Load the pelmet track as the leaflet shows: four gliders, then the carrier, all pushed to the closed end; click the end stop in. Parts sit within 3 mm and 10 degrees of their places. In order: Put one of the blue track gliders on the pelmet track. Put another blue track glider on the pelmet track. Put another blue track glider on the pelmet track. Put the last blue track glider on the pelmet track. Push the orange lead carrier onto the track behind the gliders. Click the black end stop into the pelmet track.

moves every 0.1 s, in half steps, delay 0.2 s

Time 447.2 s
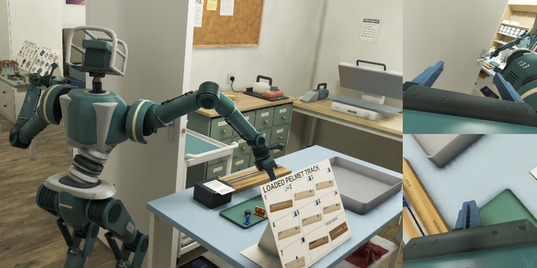C519 R596684655549585517533499405004e515589620 L362619744600507502502498400110e296683712

R515494600502482499500
R513496601502482499500
R513496601500480500500
R514494602500480500500
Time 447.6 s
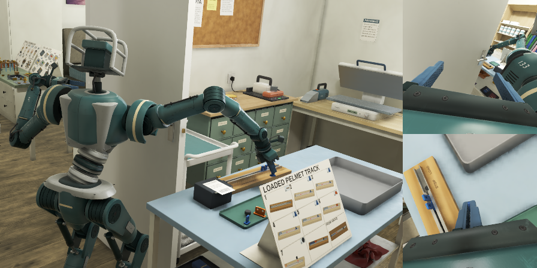C519 R599682676546586523545500411004e521594627 L362619744600507502502498400110e296683712

R516496602502482499500
R515496595502482499500
R516494591501482497500
R511494580501486497500
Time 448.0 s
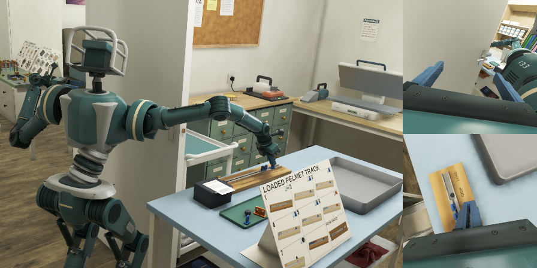C519 R602682698542586530557500418004e527604633 L362619744600507502502498400110e296683712

R508498566502488499500
R504512542
R502532516
R501528502
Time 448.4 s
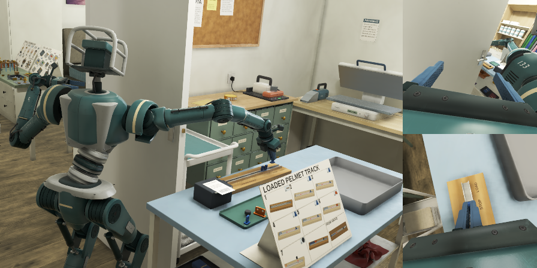C519 R604682713539585534565500424004e530610645 L362619744600507502502498400110e296683712

R500512500500498500500
hold
R500500500500500500500
hold
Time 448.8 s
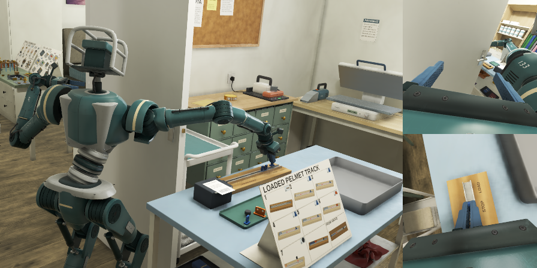C519 R604686714539585534566500425004e531612647 L362619744600507502502498400110e296683712

hold
R500502500
R503502501
R503506501
R500508500
R500508500
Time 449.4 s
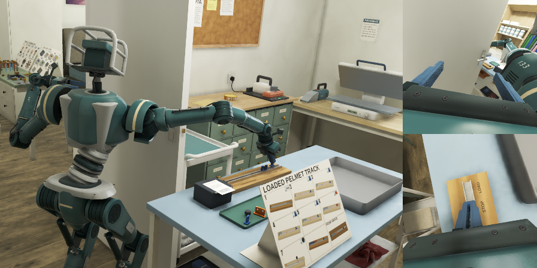C519 R605687714539585534566500425004e531612648 L362619744600507502502498400110e296683712

R500510500
R500510500
R500510500
R500512500
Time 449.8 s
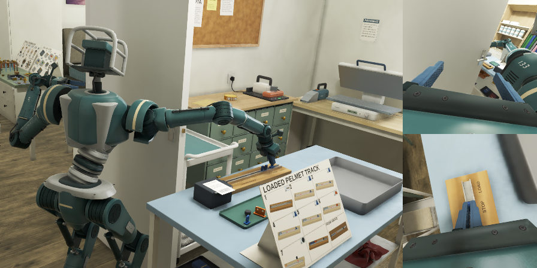C519 R604689714539585534566500425004e531613648 L362619744600507502502498400110e296683712

R500516500
hold
R500504500
hold
